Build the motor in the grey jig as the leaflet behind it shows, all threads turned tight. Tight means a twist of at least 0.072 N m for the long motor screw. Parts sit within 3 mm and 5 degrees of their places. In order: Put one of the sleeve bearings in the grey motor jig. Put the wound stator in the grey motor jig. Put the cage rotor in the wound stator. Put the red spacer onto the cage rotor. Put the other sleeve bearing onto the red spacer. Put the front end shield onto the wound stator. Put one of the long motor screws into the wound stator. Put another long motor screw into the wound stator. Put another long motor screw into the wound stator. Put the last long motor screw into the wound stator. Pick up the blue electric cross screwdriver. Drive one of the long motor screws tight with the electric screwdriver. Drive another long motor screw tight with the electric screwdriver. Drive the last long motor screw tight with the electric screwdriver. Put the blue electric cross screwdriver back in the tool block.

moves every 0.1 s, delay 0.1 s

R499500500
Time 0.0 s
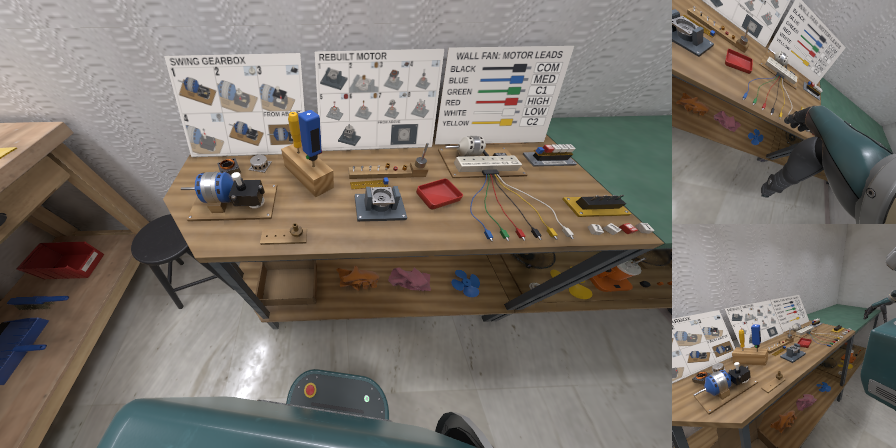C553 R622568278500600500511500599096t515488623i521606624m504606625r487607622l472604602e606545178 E507553

Rm500498500
Ri498500500m500481499r500489501l500498501
Ri496500500m500456485r500458494l502476507
Ri495500500m502445462r502437467l506446496
Rm502460456r503450448l507439468
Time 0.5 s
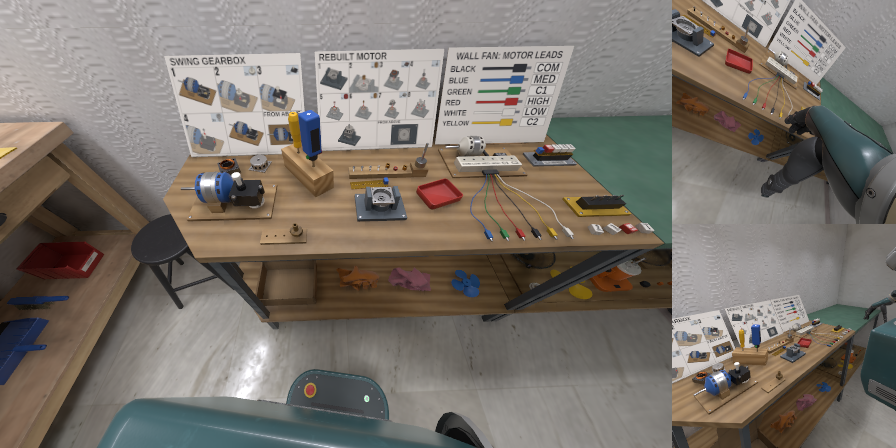C553 R622568277500600500512500599086t515488623i518605624m504572617r487576620l473589608e606545178 E507553

Ri498500500l505462455
Rl501489465
Rm500499494l500500486
Rm500500495r500501495l501500495
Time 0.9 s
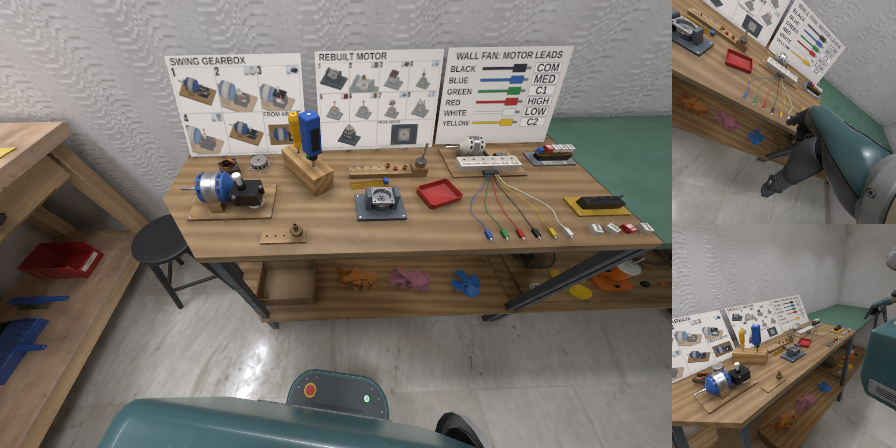C553 R622568277500600500512500599072t515488623i515605624m506543578r490539571l478538563e606545178 E507553

Rl501501497 B501504500
Rr500500498l501500498 B503513500
Rr500500499l500501499 B507527500
B511540500
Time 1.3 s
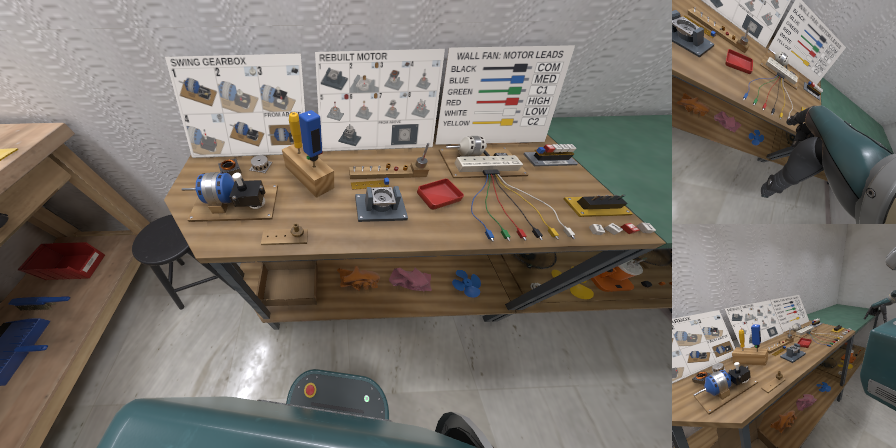C553 R621568278500600500512500599072t515488623i515605624m506543574r490540567l479538560e603545179 E507553

B513550501
B515557501
R500500501 B516560500
B516560500
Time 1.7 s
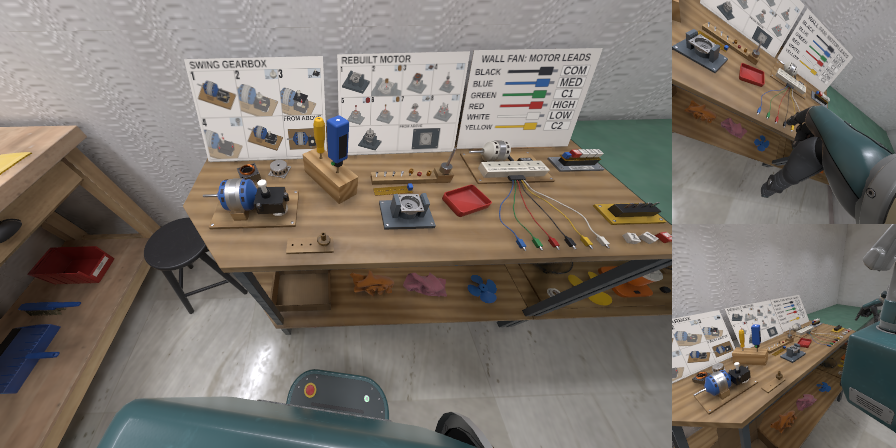C553 R621568278500600500512500599072t515488623i515605624m506543574r490540566l479539560e603545179 E507553

B515557500
B513552501
B511543500
B508532500
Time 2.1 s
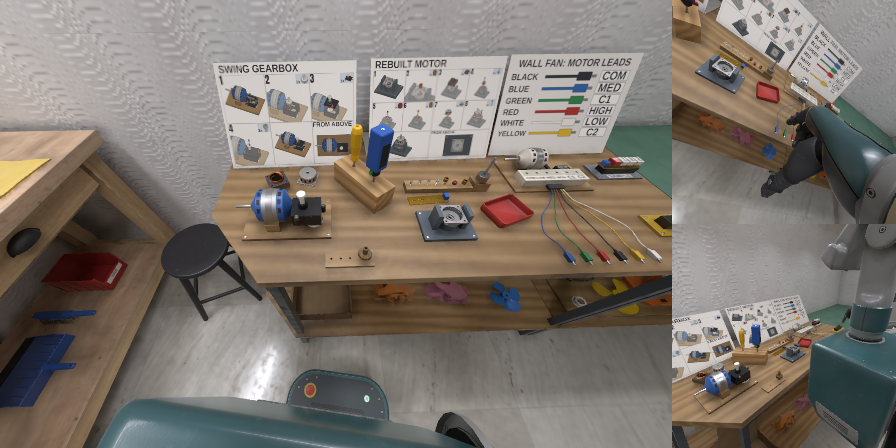C553 R622568277500600500511500599072t515488623i515606624m506543574r490540566l479539560e605545178 E507553

B505519500
hold
hold
hold
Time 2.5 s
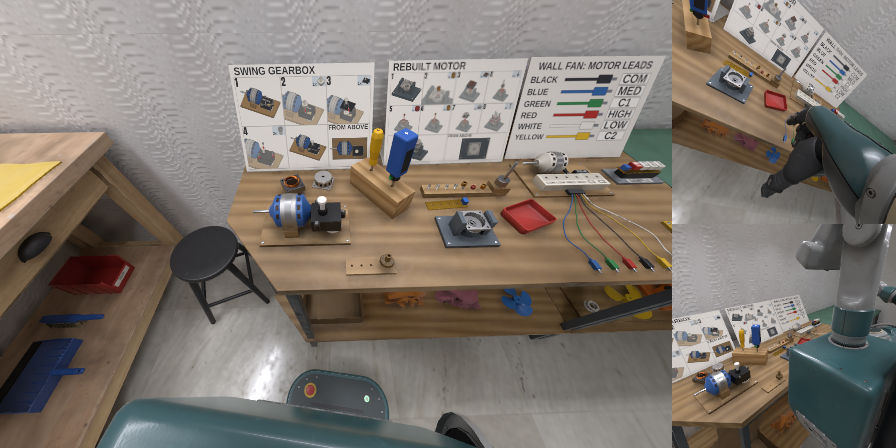C553 R623568277500600500512500599072t515488623i515606624m506543574r490540566l479539560e607545177 E507553

hold
hold
hold
hold
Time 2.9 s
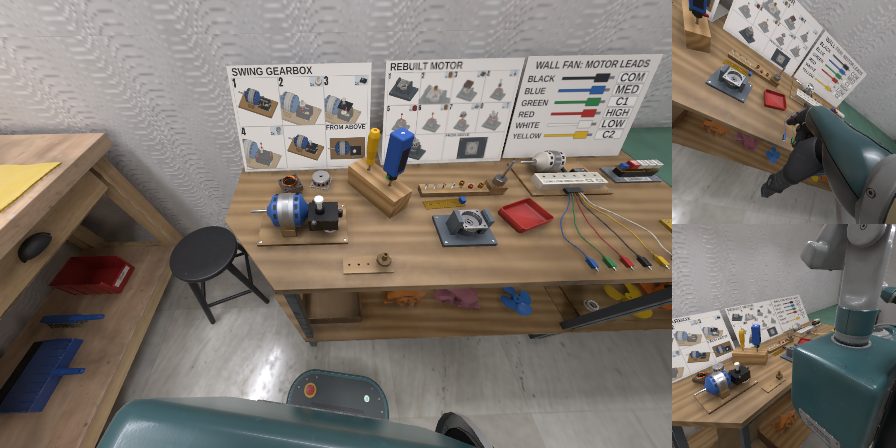C553 R622568278500600500511500599072t515488623i515606624m506543574r490540566l479539560e606545178 E507553

hold
E496496
E479478
E455452
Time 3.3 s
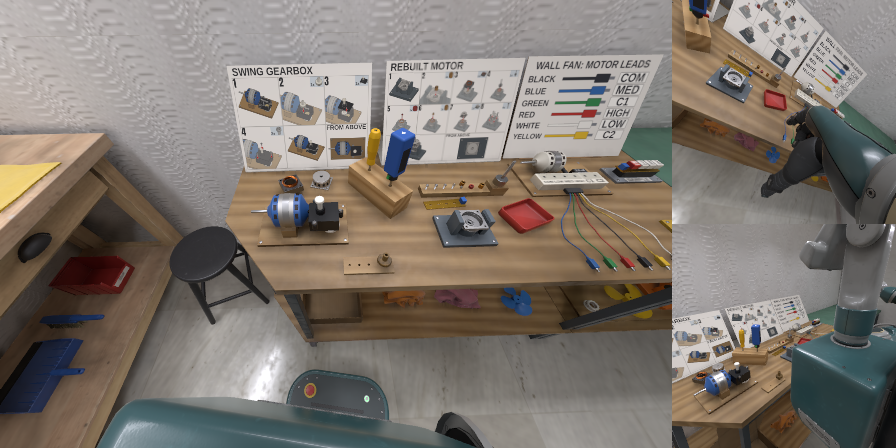C552 R621568280500600500509500600072t515488623i515606624m506543574r490540566l479539560e607545180 E506551

E438435
E442439
E462460
hold
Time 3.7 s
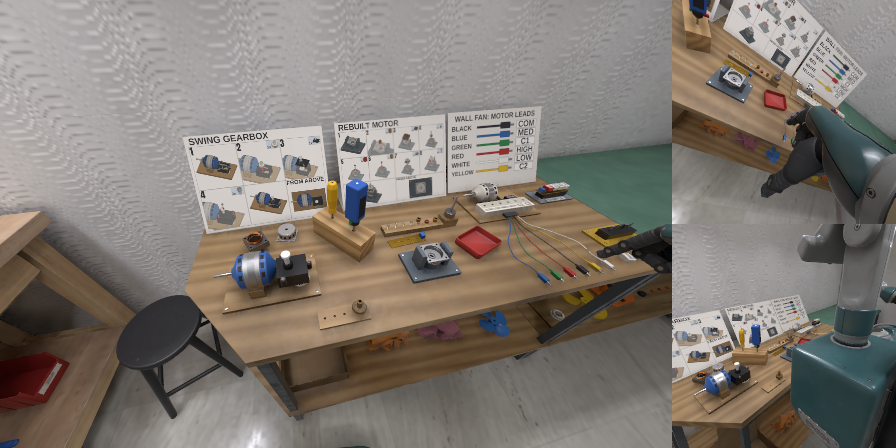C539 R608573302500600500488500599072t515488623i515606624m506543574r490540566l479539560e615550201 E493538

hold
hold
hold
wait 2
R493504510500498500500t500504501i500496501
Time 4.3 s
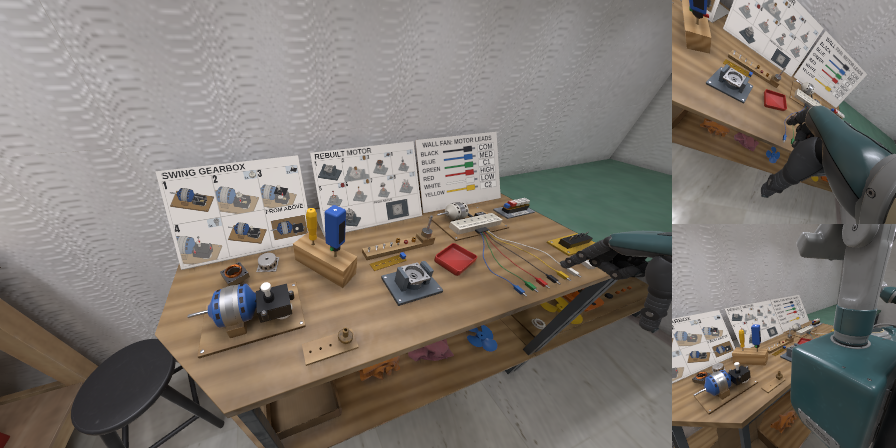C536 R605574306500600500484500599072t515488623i515606624m506543574r490540566l479539560e616551205 E491536

R486508522500496500500t500510501i500491501
R481513534500493500500t500511501i500488501
R477516541501492500500t500513500i500487500
R474517544501491500500t500512500i500487500
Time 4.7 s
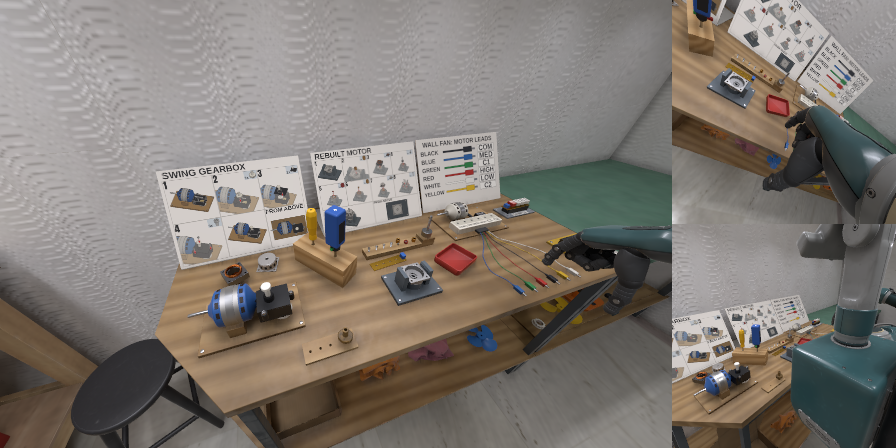C536 R599578316500600500477500597055t515498624i515594625m506543574r490540566l479539560e620551218 E491536

R474517545501491500500t500513500i500487500
R473517545501491500500t500514500i500487500
R473518545501491500500t500512500i500488500
R474517545501491500500t500510500i500488500
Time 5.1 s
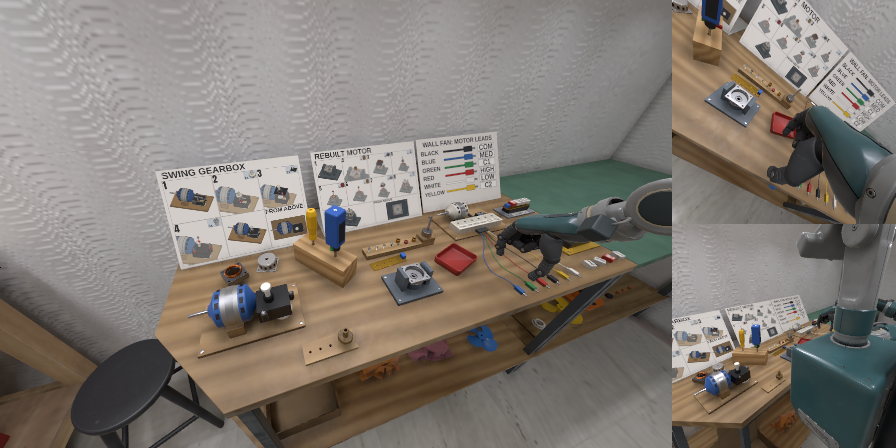C536 R588585336499600501464499593031t515515624i515577625m506543574r490540566l479539560e622554240 E491536

R474517544501491500500t500509500i500490500
R474517544501490501500t500509500i500496500
R474518544502490500500t500499500
R474518544502491500500t501508498i501489498m500500499r500500498l500500499
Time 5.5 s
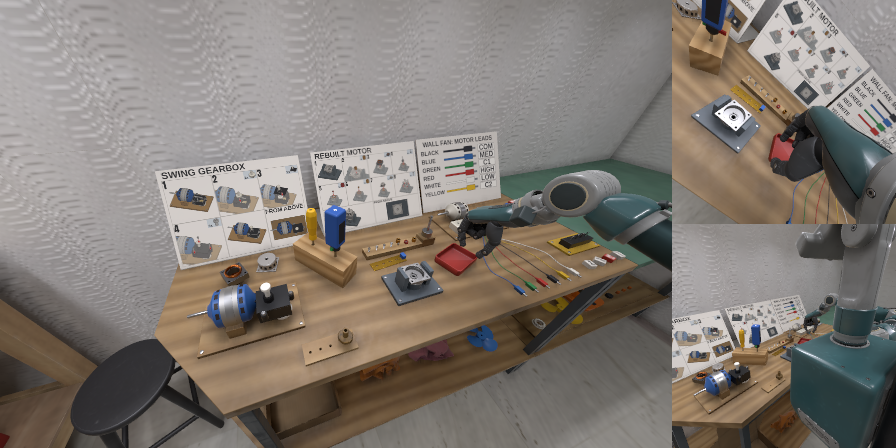C536 R578593355498600501451498587015t515526624i516567625m506543574r490540566l479539560e618560262 E491536

R474517544501491500500t500501500i499498500m500500501r500500499e480511547
R474517543501491500500t500510498i500493498m501500500
R474517543502491500500t502521493i503482493m500500497r500500498l500501498
R475519542501491500500t500501500i500499500m500501500r500500501l500500501
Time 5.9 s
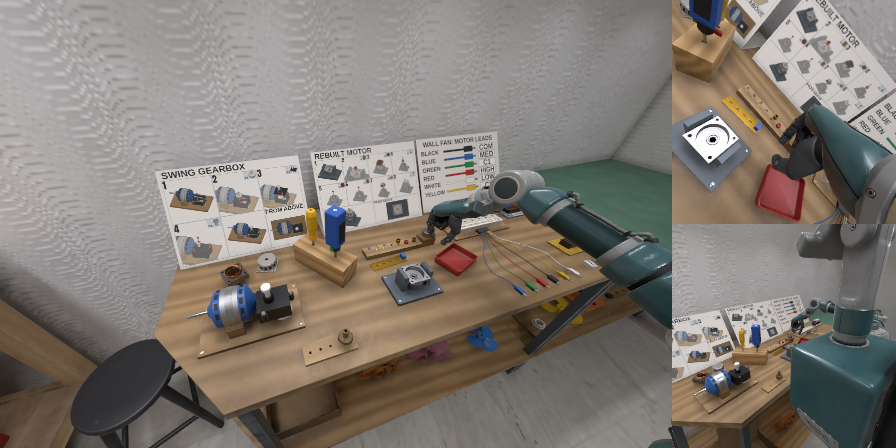C536 R567601375498600502439497579005t515532623i516560624m506543574r490540565l479539559e608566282 E491536

R476519540501491500500t499492503i498509503m500500501l500500501
R479517535502492500500m500500502
R483515528502494500500
R488513520501496500500
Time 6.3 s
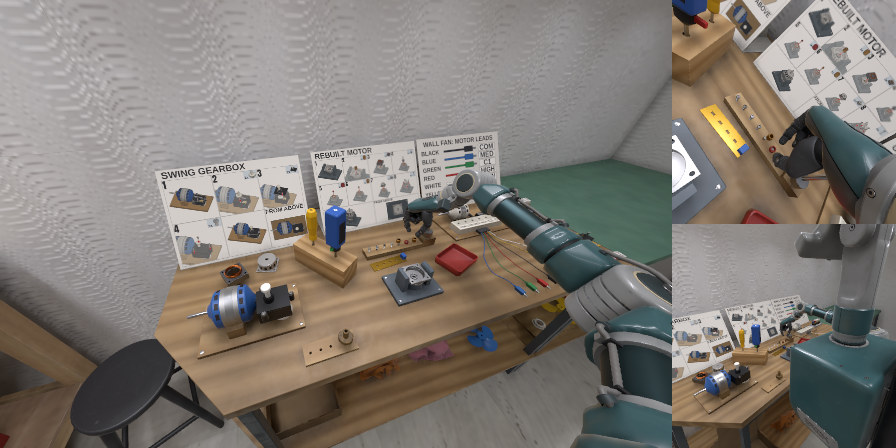C536 R558609392497600502430496571010t515529625i515564625m506544574r490540566l478539560e594570297 E491536

R491511513501497500500
R495506506501498500500
hold
R500499498
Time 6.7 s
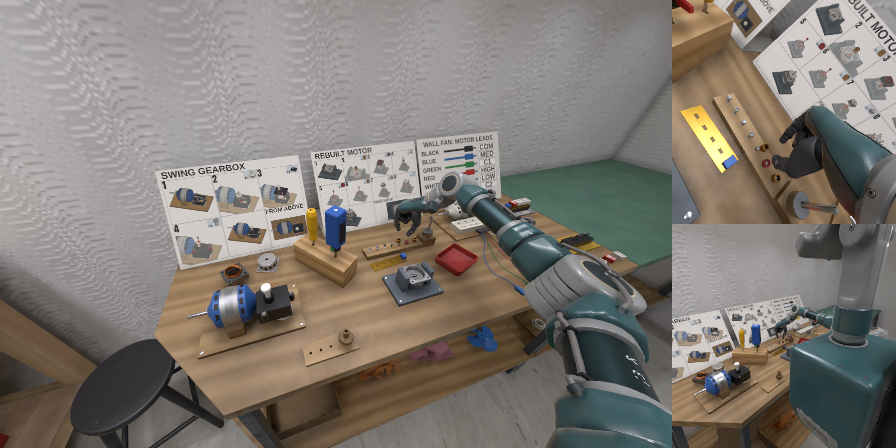C536 R555613397497600503427496568011t515528625i515565625m506544574r490540566l478539560e590572301 E491536

hold
hold
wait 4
R499498498
hold
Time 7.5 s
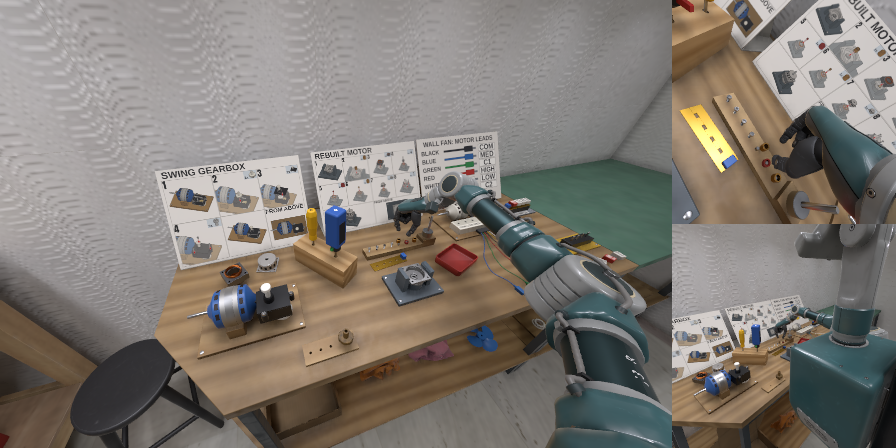C536 R555613397497600503427496568011t515528625i515565625m506544574r490540566l478539560e590572301 E491536

R499498498
hold
hold
R495504496
R490508494
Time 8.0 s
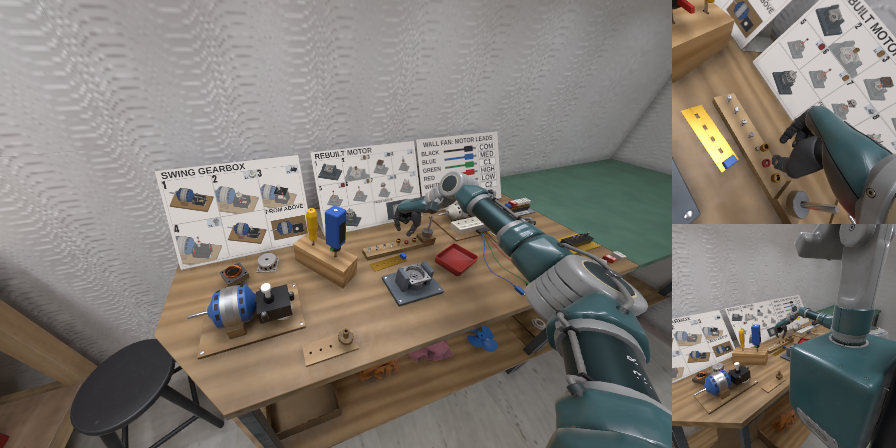C536 R554614396497600503427496568011t515528625i515565626m506544574r490540566l478539560e590572301 E491536

R490512494
R493514495e500505499
R497513497e499503501
R498509498
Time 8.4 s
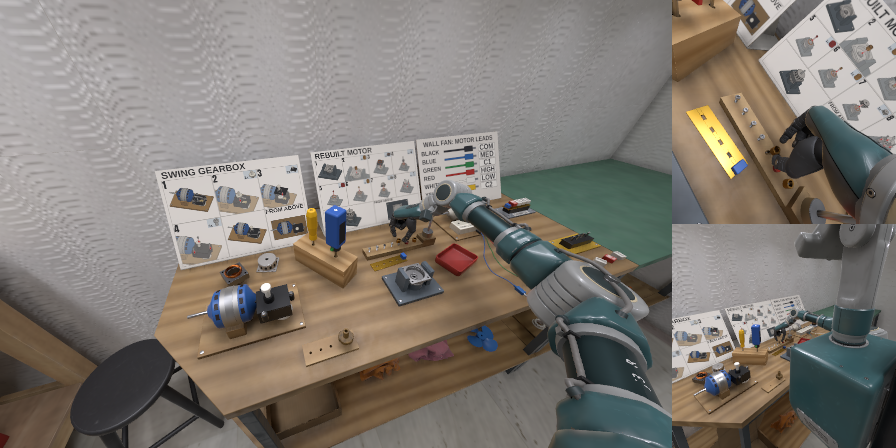C536 R552619395497600503427496568011t515528625i515565626m506544574r490540566l478539560e591574300 E491536

R499505498
hold
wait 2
Rt500507499i500495500
hold
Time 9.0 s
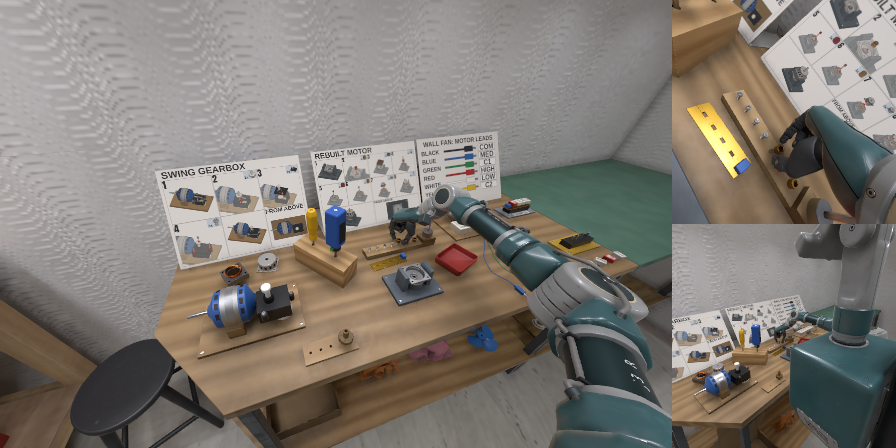C536 R552621395497600503427496568009t515529625i515564626m506544574r490540566l478539560e591574300 E491536

Rt500506500i501494500
Rt501504499i501496499m500500499r500500499l500500499
Ri501496499m500500497r500500497l500500498
Rt501506498i501495498l501500497
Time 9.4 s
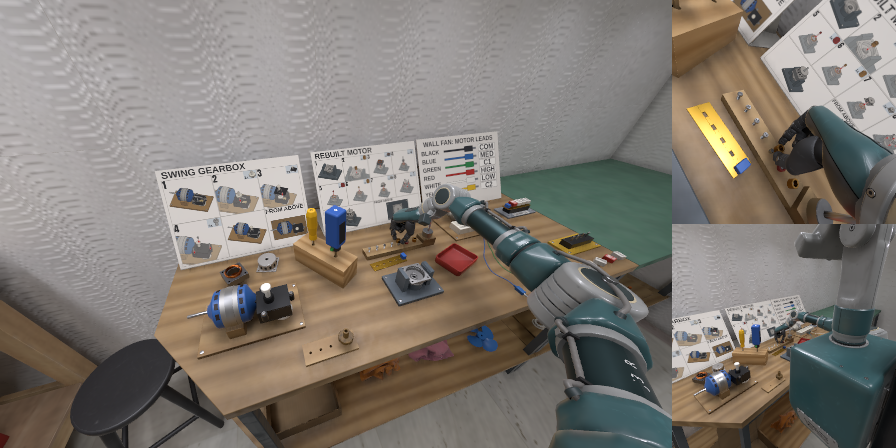C536 R552621395497600503427496568003t515534624i516560626m506544573r490540565l478539559e591574300 E491536

Rm500500497r500500497
Rt500505499m500500497l501501498
Rr500501498
hold
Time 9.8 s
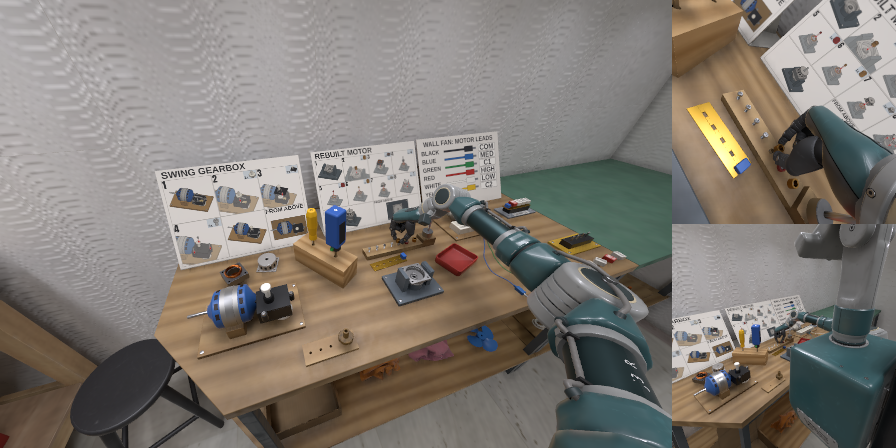C536 R552621395497600503427496568002t515534624i516559625m506544570r490540562l479540556e591574300 E491536

hold
R499493499
R499485498
R499479493
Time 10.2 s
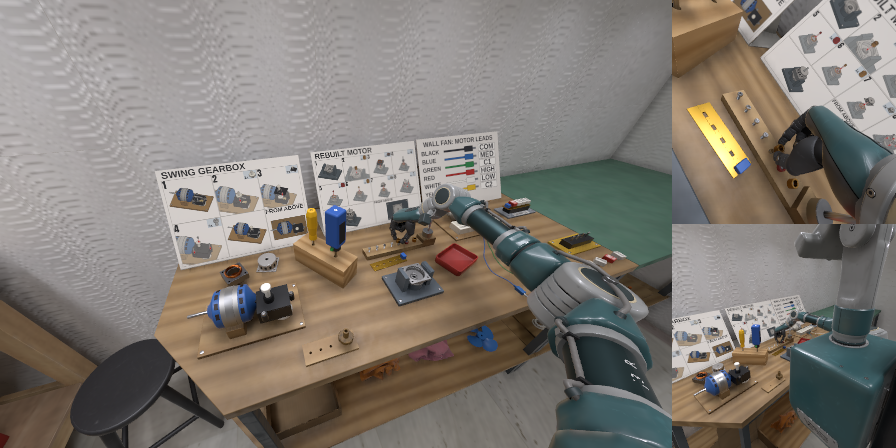C536 R552618395497600503427496568002t515534624i516559625m506544569r490541561l479540556e591573300 E491536

R500477486500501500500
R501478474500503500500
R501482463500503500500
R502486454500503500500
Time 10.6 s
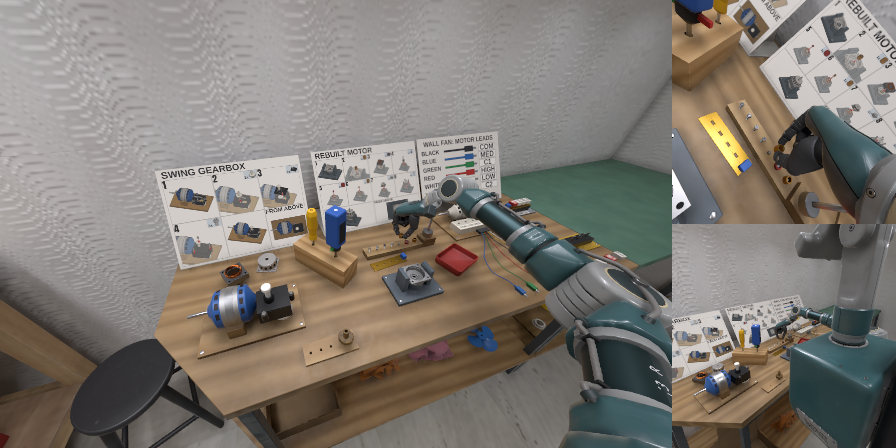C536 R552609385497600503429496570002t515534624i516559625m506544569r490541561l479540556e600570292 E491536

R501488450500504500500
R501490450500504500500e528489462
R501493451499503501500e524488463
R501497457499503501500t502505499i500496499m500500499l500500499e519489467
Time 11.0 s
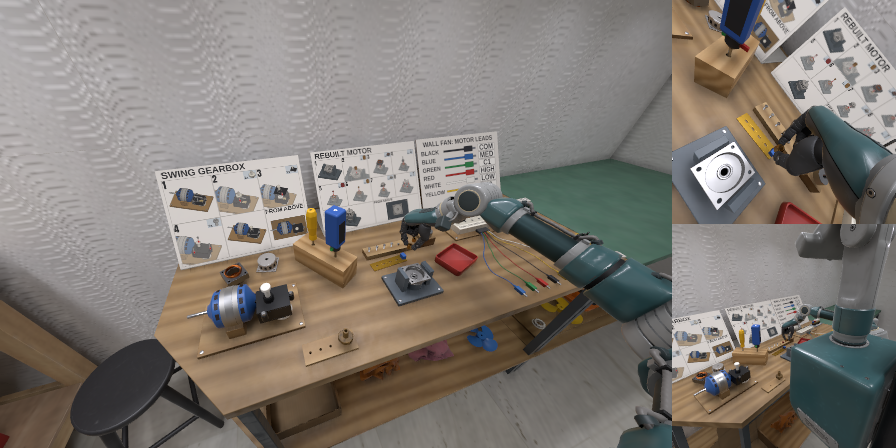C536 R553606366497600504432495574002t515534624i516559625m506544569r490541561l479540556e612566275 E491536

R501502465499502500500
R500508478500501500500
R499513489
R499509496
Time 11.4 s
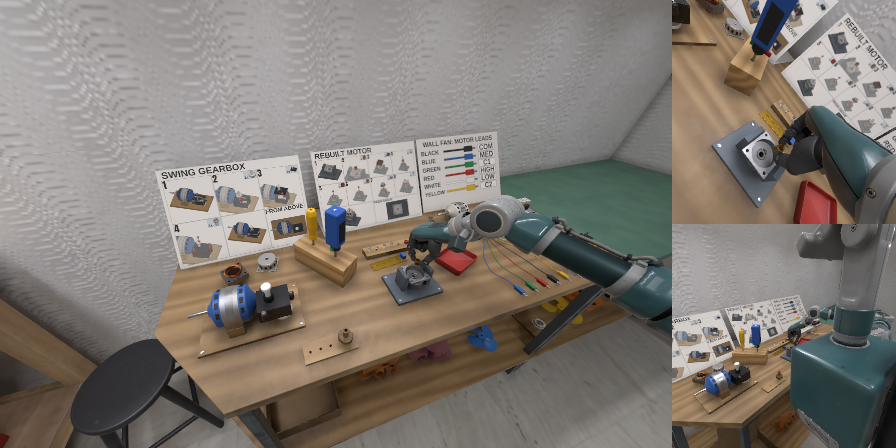C536 R553609354497600504434495575002t516534624i516560625m506544568r490541561l479540555e616564267 E491536

hold
hold
hold
hold
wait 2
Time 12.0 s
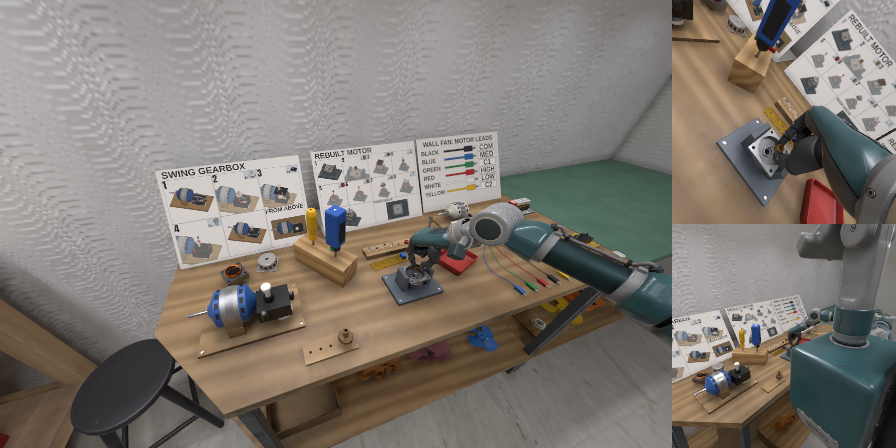C536 R553609354497600503434495575002t516534624i516560625m506544568r490541561l479540555e616564267 E491536

R498502498499500499500
R497505497
R496507497
R497508496
R498508497
